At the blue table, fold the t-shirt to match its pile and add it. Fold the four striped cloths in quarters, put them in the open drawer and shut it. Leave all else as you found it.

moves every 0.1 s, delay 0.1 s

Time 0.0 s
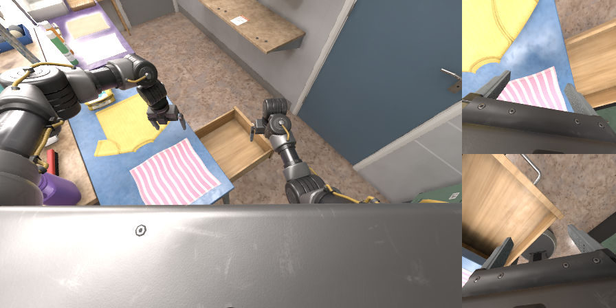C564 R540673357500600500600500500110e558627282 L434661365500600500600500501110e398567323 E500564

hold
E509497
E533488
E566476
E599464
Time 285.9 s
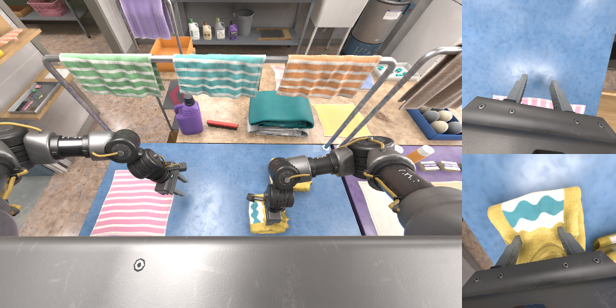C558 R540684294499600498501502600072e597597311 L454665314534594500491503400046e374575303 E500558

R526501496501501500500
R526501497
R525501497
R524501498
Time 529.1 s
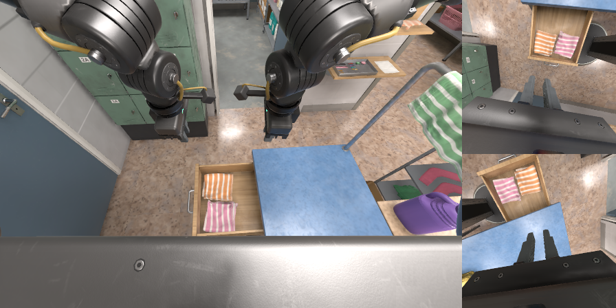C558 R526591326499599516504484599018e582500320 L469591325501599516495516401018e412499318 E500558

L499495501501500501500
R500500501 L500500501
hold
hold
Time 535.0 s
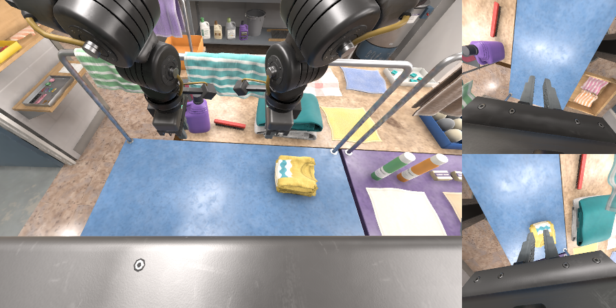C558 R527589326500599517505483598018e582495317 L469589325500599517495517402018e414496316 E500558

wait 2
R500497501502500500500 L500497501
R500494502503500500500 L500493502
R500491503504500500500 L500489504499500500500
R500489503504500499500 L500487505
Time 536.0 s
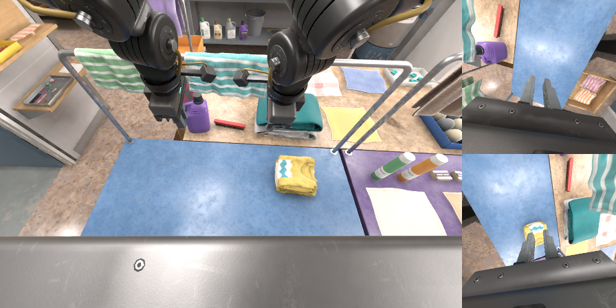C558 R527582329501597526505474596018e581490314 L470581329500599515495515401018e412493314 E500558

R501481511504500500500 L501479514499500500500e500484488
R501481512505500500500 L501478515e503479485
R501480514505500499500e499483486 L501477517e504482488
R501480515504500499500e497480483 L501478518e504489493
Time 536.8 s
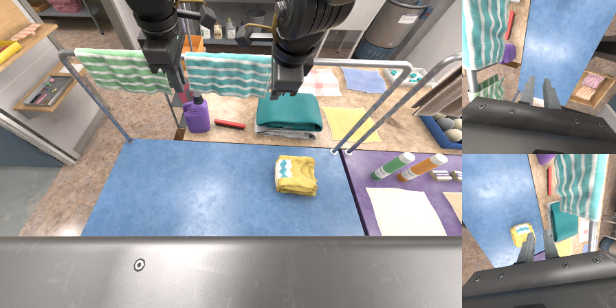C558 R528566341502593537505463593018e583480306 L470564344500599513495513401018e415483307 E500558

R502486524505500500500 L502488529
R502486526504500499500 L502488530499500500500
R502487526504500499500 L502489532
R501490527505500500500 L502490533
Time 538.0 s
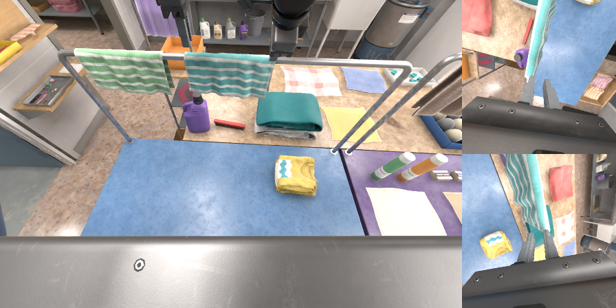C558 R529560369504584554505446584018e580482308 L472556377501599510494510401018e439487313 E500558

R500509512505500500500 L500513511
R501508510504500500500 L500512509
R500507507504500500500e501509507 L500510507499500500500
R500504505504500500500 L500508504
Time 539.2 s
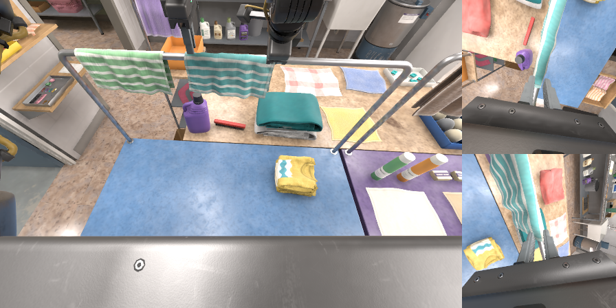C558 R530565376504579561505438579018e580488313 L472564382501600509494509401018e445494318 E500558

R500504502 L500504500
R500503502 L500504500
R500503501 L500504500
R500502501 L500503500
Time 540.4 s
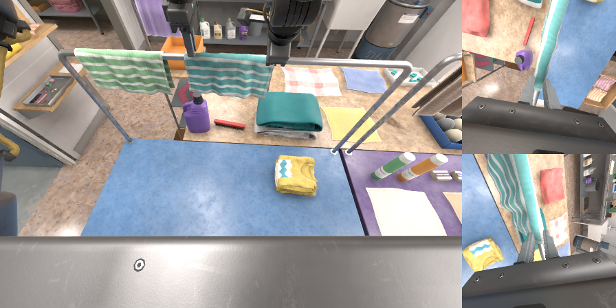C558 R530567377504579561505438579018e580489314 L473566383501600509494509401018e444496319 E500558

hold
hold
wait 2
R500501501 L500501500
R500502501 L500503500
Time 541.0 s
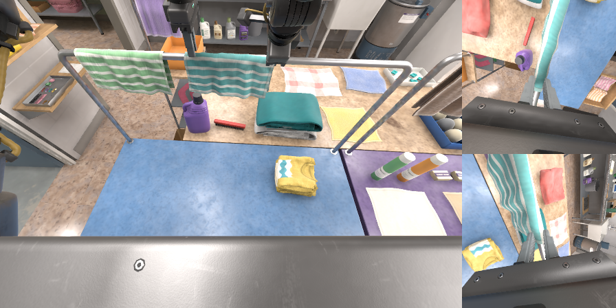C558 R530567377504579561505438579018e580489314 L473566383501600509494509401018e445496319 E500558

R500502501 L500504500
R500502502 L500503500
L500503500
R500502502 L500503501
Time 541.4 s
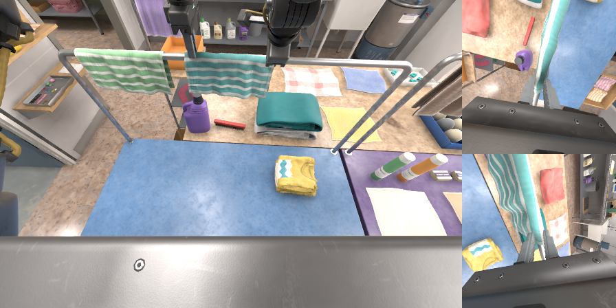C558 R530567378504579561505438579018e579490315 L473567383501600509494509401018e444496319 E500558

R500502502500500500497 L500502501500500500497
R500502502500500500508 L500503501500500500509
hold
hold
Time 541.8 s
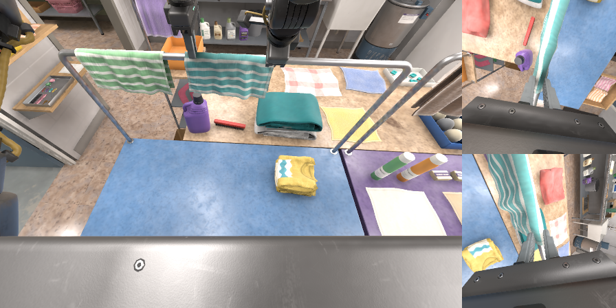C558 R530568378504579562505438578018e579491315 L473567383500600509494509401017e444497320 E500558

hold
hold
hold
hold
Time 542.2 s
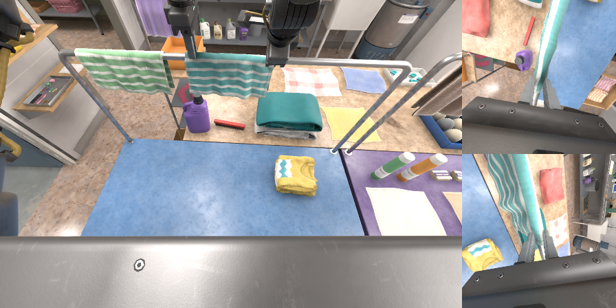C558 R530568378504579562505438578017e579490315 L473567383500600509494509401018e444497320 E500558

hold
hold
hold
hold
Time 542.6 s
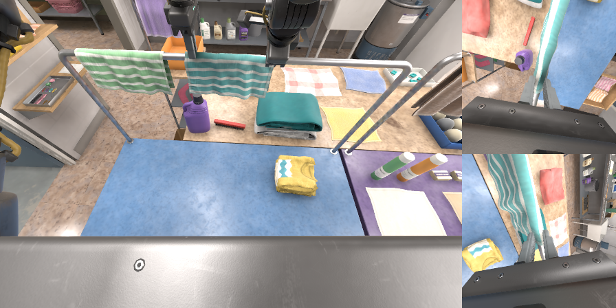C558 R530568378504579562505438578017e579490315 L473567383500600509494509401018e444497320 E500558

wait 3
R500503503 L500504502
hold
R500503503500500500506 L500504502499500500497
hold
R500503503499500500506
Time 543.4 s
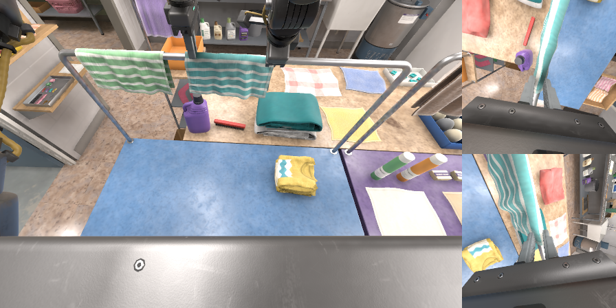C558 R530568379504578562505438578016e579491316 L473568383501600509494509401018e444497320 E500558

hold
hold
R500503503
R500503503500500500506
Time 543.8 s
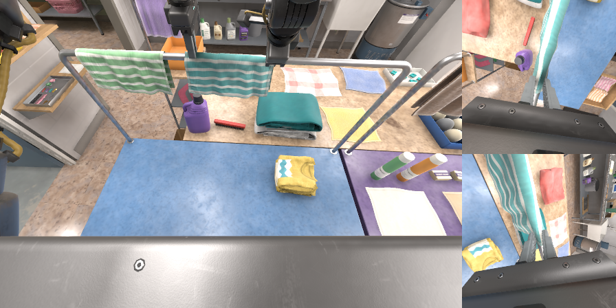C558 R530567379504579562505438578014e579490316 L473567384501600509494509401017e445497320 E500558

R500504503 L500504502
R500504504500500500507
hold
R500504504499500500490 L500504502500500500497
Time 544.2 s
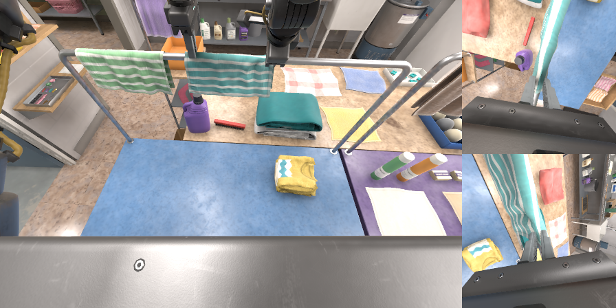C558 R530567378504578562505438578009e579490315 L473567384500600509494509401017e445497320 E500558

R500504503499500500495
R501504504 L500505502
hold
L500505502
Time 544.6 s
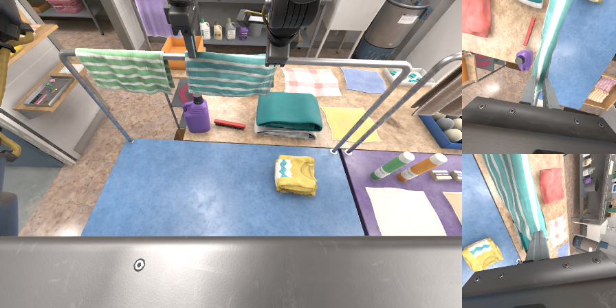C558 R530567378504578562505438578000e579490315 L473567384500600510494510401016e444497320 E500558

R500503504
L500504502
hold
hold
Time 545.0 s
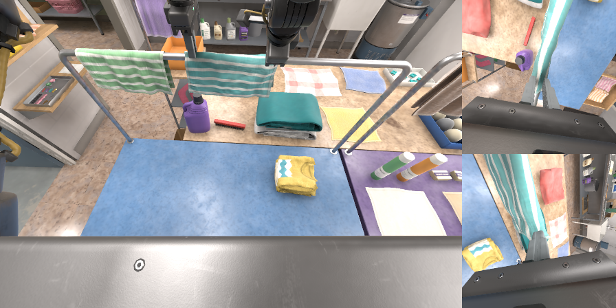C558 R530567378504579562505438578000e579490315 L473567383500600510494510401015e444496320 E500558

hold
hold
L500505502
hold
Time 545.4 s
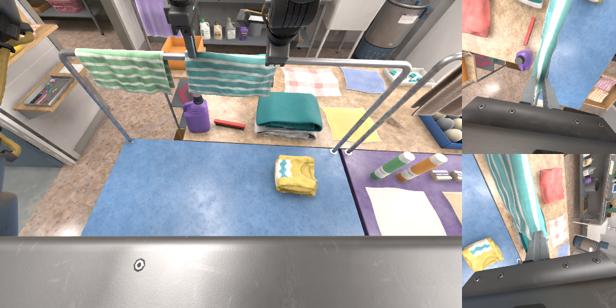C558 R530567378504579562505438578000e579490315 L473567383500600509494509401015e444496320 E500558

hold
hold
hold
R500501502 L500503502499500500521
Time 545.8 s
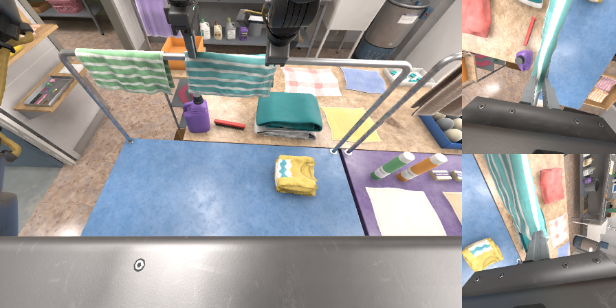C558 R530567378504579562505438578000e579490315 L473567383500600510494510401015e444497320 E500558

R500500500500500500536 L500501502
R500499500 L500500501
R500498499 L500499500
L500498499
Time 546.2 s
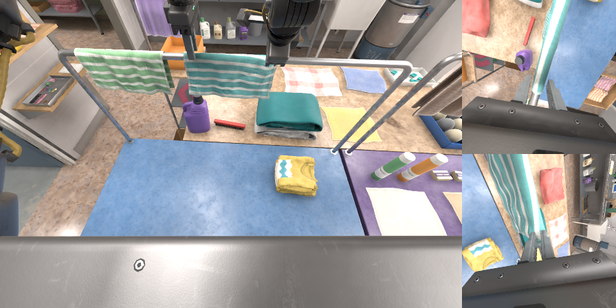C558 R530567377504579562505438578017e579489314 L473567383500600509494509401036e445496319 E500558

hold
hold
hold
hold
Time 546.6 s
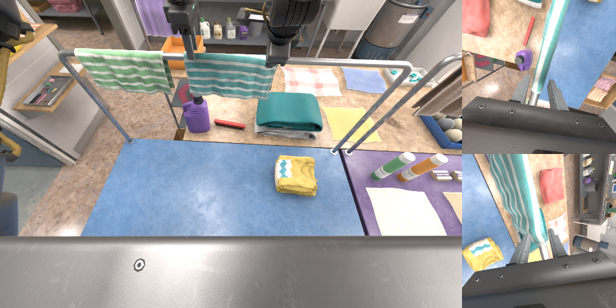C558 R530566377504579562505438578036e579489314 L473567383500600509494509401036e445496319 E500558

hold
hold
hold
R501500500
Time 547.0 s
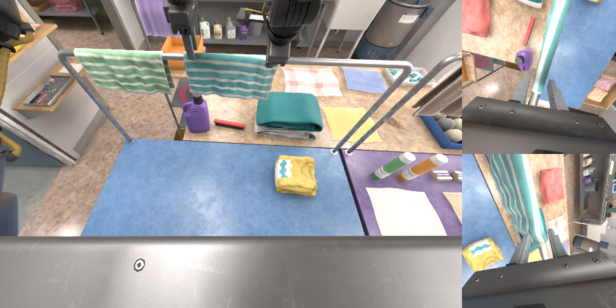C558 R530566377504579562505438579036e579489314 L473567383500600509494509401036e445496319 E500558

R501500500
hold
hold
hold
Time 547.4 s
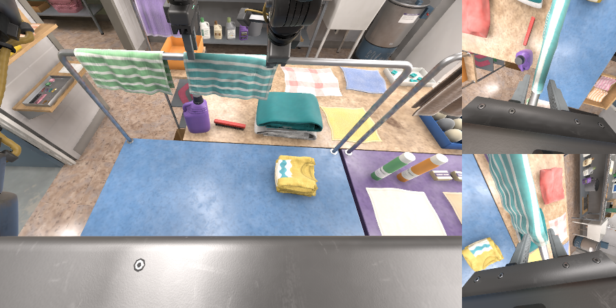C558 R530566377504579562505438579036e579489314 L473567383500600509494509401036e445496319 E500558

hold
R501501500502500500500 L498500499501500500500
R502502500505500500500 L498500498502500500500
R502503500506500500500 L498500498503500500500
R502502501506500500500 L499500499503500499500
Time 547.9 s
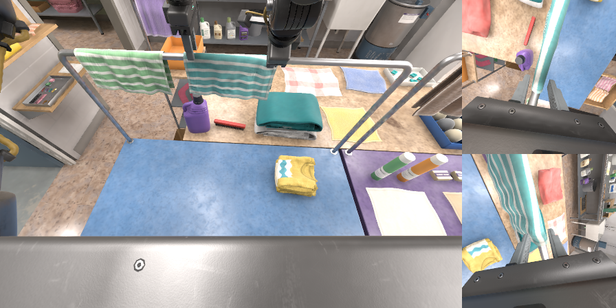C558 R530567377504577564505436577036e580490314 L472567383500600510494510401036e443496319 E500558

R501503502506500500500 L499501500503501499500
R501503502506500500500 L499502500502500500500
R500504503505500499500 L500504500502500500500
R501504504504500499500 L501505500502500500500
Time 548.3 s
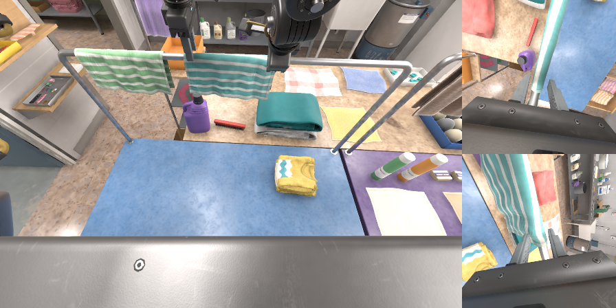C558 R531568378504571570505430571036e580491315 L472567383501599514494514401036e439495319 E500558

R500504504 L500505501
R500503503 L500505501
R500502503 L500505501
R501502503 L500504500
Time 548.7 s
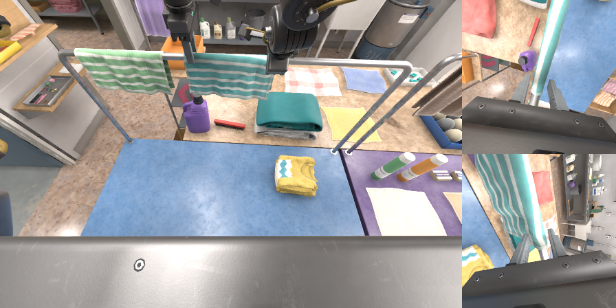C558 R531570379505568573504427568036e579492316 L472569383501599516494516401036e437496319 E500558

L500502500
L500501500
hold
hold
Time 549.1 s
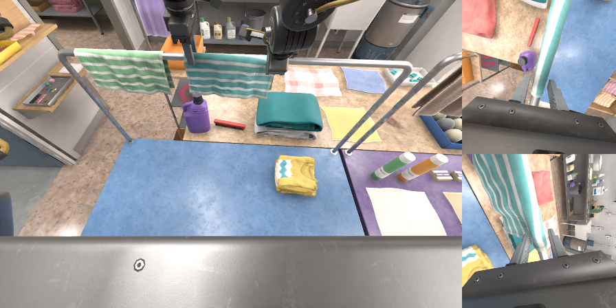C558 R531570380505568573504427568036e579493316 L472571383501599516494516401036e437496320 E500558

hold
R500500500501500500496 L500500500500500500496
hold
L500500499500500500496
R500500500500500500496 L500500499500500500496
hold
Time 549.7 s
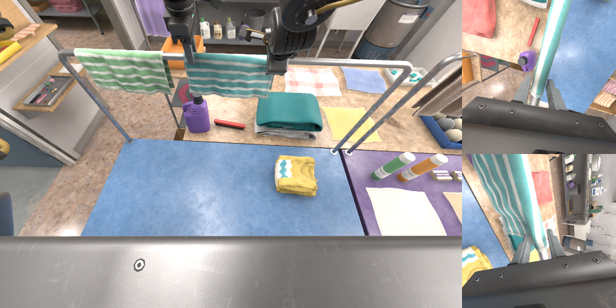C558 R531570380505568573504427568032e579493316 L472571383501599516494516401032e437496320 E500558

R499499499500500500496 L500499500500500500496
hold
R500499500500500500496 L500500500500500500496
hold
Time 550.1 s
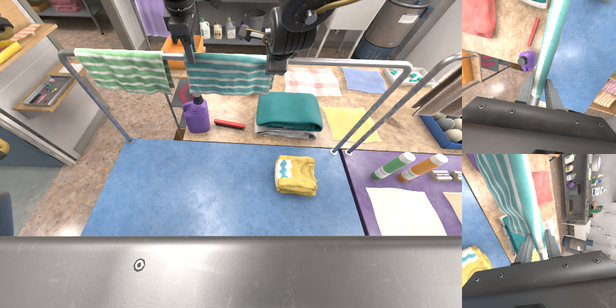C558 R531570380505568573504427568024e579493316 L472571383501599516494516401024e437496320 E500558

R500500501500500501496 L500500500500500500496
hold
hold
hold
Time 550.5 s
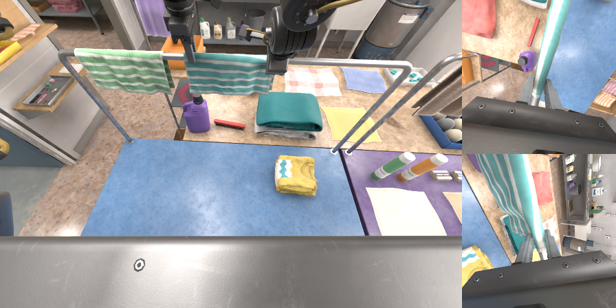C558 R531570380504568573504427568023e579493317 L472571383501599516494516401022e437496320 E500558

hold
hold
hold
R500499500 L500499500
